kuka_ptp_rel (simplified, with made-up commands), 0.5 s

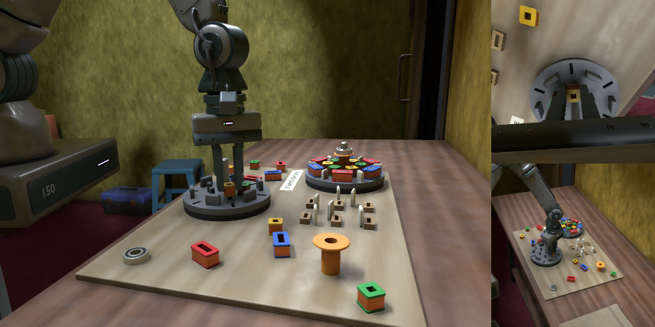R joints -7 32 -15 120 15 30 54, 488 -41 862, -1 0 -100, -96 -29 1, 20. Torso joints 517. Camera 579 -613 1042, -10 96 -25, 99 9 -5

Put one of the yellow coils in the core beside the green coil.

PTP_REL {A1 0.40, A2 1.24, A3 0.52, A4 -0.08, A5 0.50, A6 -1.13, A7 -0.39}
GRIP(0.0)
